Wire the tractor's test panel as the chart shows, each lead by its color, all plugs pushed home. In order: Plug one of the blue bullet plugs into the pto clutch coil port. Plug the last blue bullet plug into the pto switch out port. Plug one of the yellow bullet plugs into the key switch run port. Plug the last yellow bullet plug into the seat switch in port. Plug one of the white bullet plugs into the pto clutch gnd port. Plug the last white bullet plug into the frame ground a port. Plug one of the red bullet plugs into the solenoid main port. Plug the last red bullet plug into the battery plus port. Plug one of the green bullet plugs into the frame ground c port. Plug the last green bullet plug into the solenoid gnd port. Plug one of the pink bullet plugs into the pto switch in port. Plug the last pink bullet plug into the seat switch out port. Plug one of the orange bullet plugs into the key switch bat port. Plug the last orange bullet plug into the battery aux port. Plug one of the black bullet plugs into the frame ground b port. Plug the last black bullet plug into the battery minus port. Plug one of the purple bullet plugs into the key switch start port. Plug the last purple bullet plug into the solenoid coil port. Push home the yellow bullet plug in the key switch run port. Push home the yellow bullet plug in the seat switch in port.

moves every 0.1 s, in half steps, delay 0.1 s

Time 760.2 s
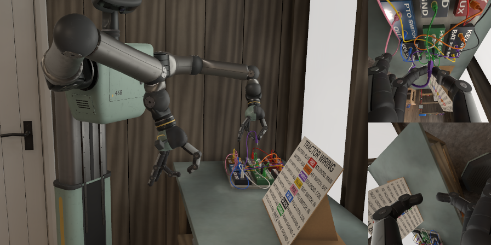C511 R500590531536593488411537525023t500479629i523602630m500519631r477603629e436493485 L583601708504590456600498505004t500512644i523422645m500491646r477422645e508520739

L508500575506446513500
L510504578506448513500
L512516580505450511500
R497498500 L511534575502454510500
L506566554502462506500
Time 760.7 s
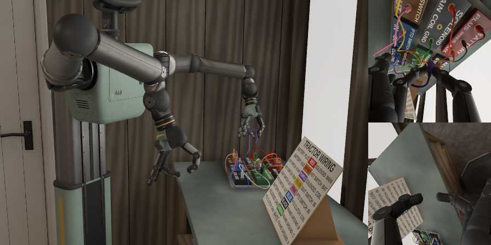C511 R500590531536593488411537525023t500479629i523602630m500519631r477603629e436493485 L586606727512592463588508547004t500512644i523422645m500491646r477422645e507519739

L502588528502472503500
L499578508501486502500
L498556501
L497528500
hold
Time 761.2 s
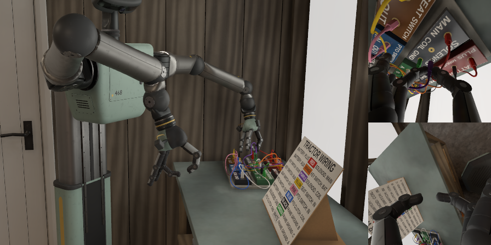C511 R500590531536593488411537525023t500479629i523602630m500519631r477603629e436493484 L587623731515592465581509558004t500512644i523422645m500491646r477422645e511521737

L494498499
hold
hold
L496502498502500499500
L494508499
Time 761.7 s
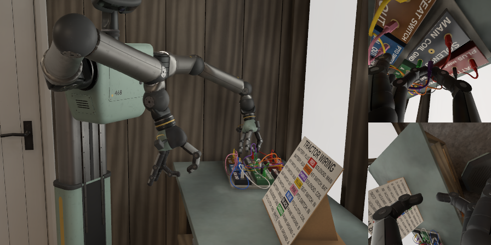C511 R500590531536593488411537525023t500479629i523602630m500519631r477603629e436493485 L587624731515593465581508558004t500512644i523422645m500491646r477422645e510521737

L493512500504498499500
L493514500506498498500
L493512500
L494508499
L497506500
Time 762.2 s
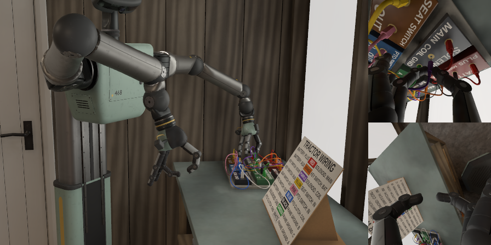C511 R500590531536593488411537525023t500479629i523602630m500519631r477603629e436493484 L586628731516593468581506559004t500512644i523422645m500491646r477422645e509521738

L499508498
L499508498
L497506500
hold
hold
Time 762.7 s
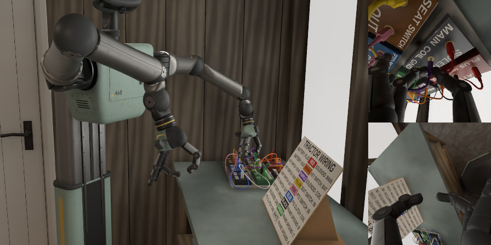C511 R500590531536593488411537525023t500479629i523602630m500519631r477603629e436493485 L586630731516593468581506559004t500512644i523422645m500490646r477422645e511521737

L497500500
hold
L497502500
L496506501495500496500
L494512502490500492500e492510503
L494514502e497512502
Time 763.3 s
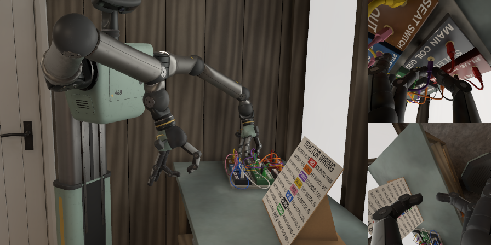C511 R500590531536593488411537525023t500479629i523602630m500519631r477603629e436493485 L586631731518592466581506558004t500512644i523422645m500490646r477422645e510522738

L496516501
L497518500
L497520500
hold
hold
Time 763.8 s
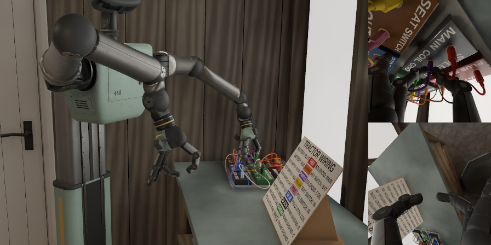C511 R500590531536593488411537525023t500479629i523602630m500519631r477603629e436493485 L586633731520591463581506558004t500511643i523422645m500490646r477422645e510523737

L494504502
L494496502
hold
hold
L494496499
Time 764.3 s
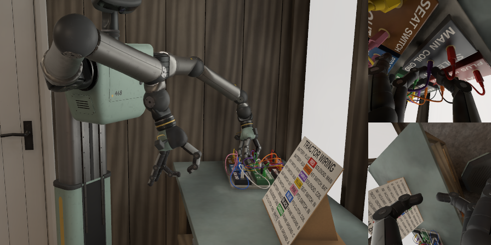C511 R500590531536593488411537525023t500479629i523602630m500519631r477603629e436493485 L586633731519591464581506558004t500511644i523422645m500490647r477422645e510523738

hold
hold
Lt500474486m500540472
Lt500481490i500494497m500531481r500494497
Lt500496498i500486492m500510494r500487493
Lt500507501i500478485m500494500r500482489
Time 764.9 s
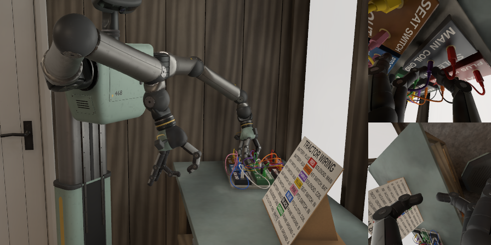C511 R500590531536593488411537525023t500479629i523602630m500519631r477603629e436493485 L586632731519591464581506558005t500512644i523419644m500490647r477419643e509523738

Lt500508501m500491500r500485491
Lt500508501i500489491m500491500r500490493
Lt500507500i500495496m500494500r500493494
Lt500505500m500498500r500495496
hold
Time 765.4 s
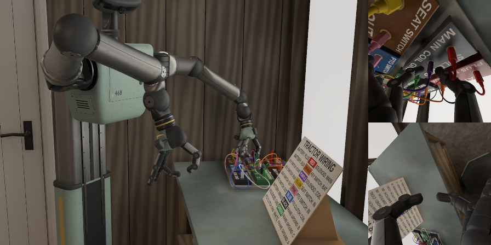C511 R500590531536593488411537525023t500479629i523602630m500519631r477603629e436493485 L585633731519591464581506558023t500521645i523399630m500481646r477401632e509523738

Li500499499m500501500
L497490500
L500466500t500500501
L501442502t500498500i500499499
L500442503
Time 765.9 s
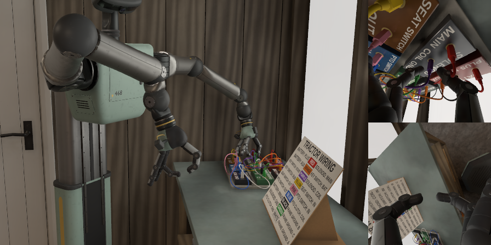C511 R500590531536593488411537525023t500479629i523602630m500519631r477603629e436493485 L586628731519591464581506558024t500523645i523398629m500481646r477398629e507521739

L496450501t500497500
L496446498
L496436498i500499500
L496432498
L496430498
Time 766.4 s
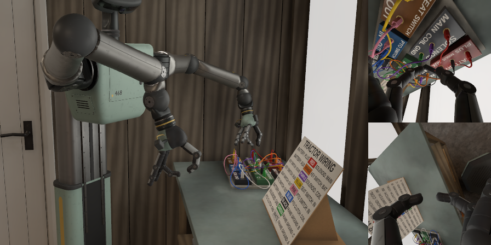C511 R500590531536593488411537525023t500479629i523602630m500519631r477603629e436493485 L586613731519591464581506558021t500520645i523397628m500481646r477398629e502518741

L496430498
L494432499
L496446498
L496464498
L496482498
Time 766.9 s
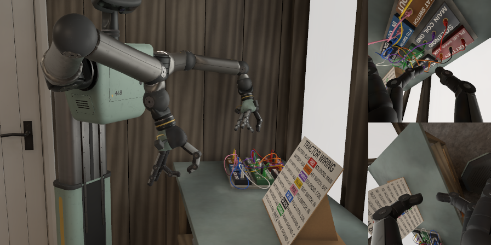C511 R500590531536593488411537525023t500479629i523602630m500519631r477603629e436493485 L586596731519591464581506558021t500520645i523397629m500481646r477398629e500515742

hold
hold
L508502473
L519508443500498500500
L532512412500494500500
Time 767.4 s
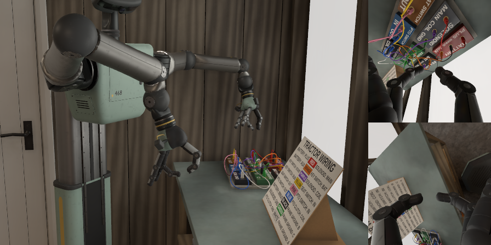C511 R500590531536593488411537525023t500479629i523602630m500519631r477603629e436493485 L587596727519591464581506558021t500520645i523397629m500481646r477398629e501516741

L537514396501492502500
L540516387500492503500
L542516385500490503500
L540516389501490502500
L539518388501490502500
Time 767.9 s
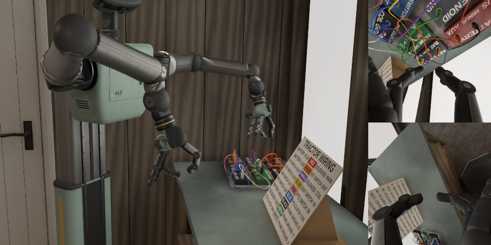C511 R500590531536593488411537525023t500479629i523602630m500519631r477603629e436493485 L598601699520592466576508565021t500520645i523397629m500481646r477398629e514518736

L539522388501490502500
L538532393501492502500
L528560417500494500500
L519582443500494500500
L507574475
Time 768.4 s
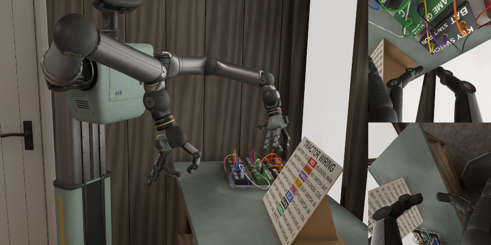C511 R500590531536593488411537525023t500479629i523602630m500519631r477603629e436493485 L609615671520593469570509571021t500520645i523397629m500481646r477398629e529522724

L500554493
L497526502
L496506501
hold
hold
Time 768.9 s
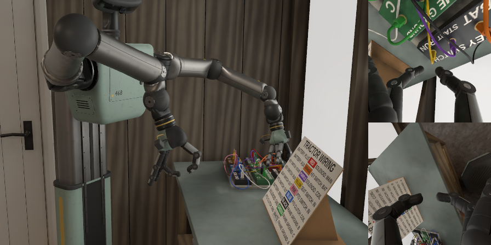C511 R500590531536593488411537525023t500479629i523602630m500519631r477603629e436493485 L609623670521593468570509571021t500520645i523397629m500481646r477398629e531524722

L498506501
L501518502
L500528500e512504486
L498532501
L500524500499500498500
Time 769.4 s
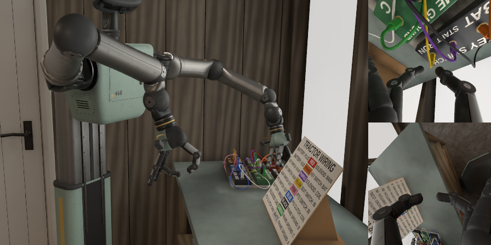C511 R500590531536593488411537525023t500479629i523602630m500519631r477603629e436493485 L609628670521593468570509571021t500520645i523397629m500481646r477398629e533525720

L497518500
L496508501
hold
hold
hold
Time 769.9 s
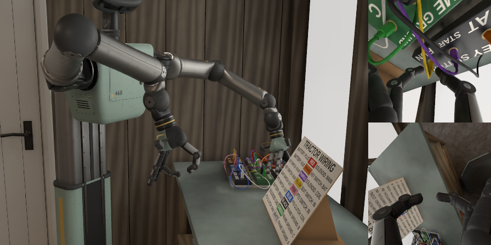C511 R500590531536593488411537525023t500479629i523602630m500519631r477603629e436493485 L609632671521592468570509571021t500520645i523397629m500481646r477398629e534526719

hold
Lt500498500m500501500
Lt500494500m500505500
hold
Lt500494500m500505500
Lt500499500m500505500
Lm500505500
Lt500494498m500507498
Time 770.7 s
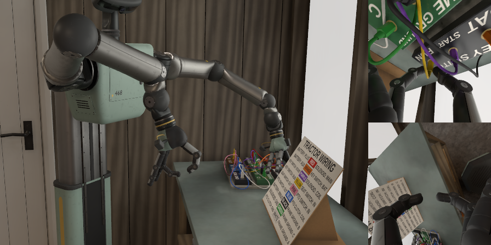C511 R500590531536593488411537525023t500479629i523602630m500519631r477603629e436493485 L610632671521592468570509571011t500515646i523397629m500487647r477398629e533526719

Lt500483492i500503502m500521489r500502502
Lt500473486i500506505m500534478r500506505
Lt500471483i500506505m500538473r500507506
Li500506505m500538474r500507505
Lt500472484i500506505r500506505
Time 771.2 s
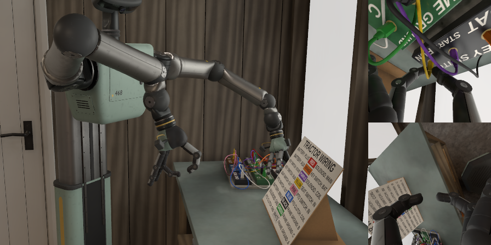C511 R500590531536593488411537525023t500479629i523602630m500519631r477603629e436493485 L610632671521592468570509571006t500513644i523403634m500489646r477403634e534526719

Lt500478489i500507505m500532481r500507505
Lt500483493i500507505m500524488r500507504
Lt500487495i500506504m500518491r500507504
Li500505503r500506503
Li500502501r500507504
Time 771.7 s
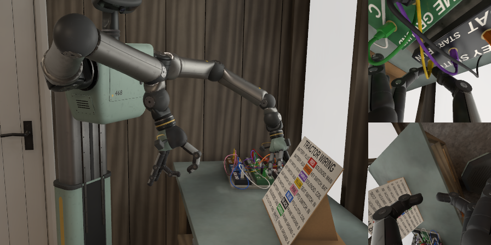C511 R500590531536593488411537525023t500479629i523602630m500519631r477603629e436493485 L609632671521592468570509571007t500513645i523413641m500489646r477414641e533526719

Li500502501
L496494498i500502501r500505502
hold
hold
L499498498500500503500i500502501r500502501
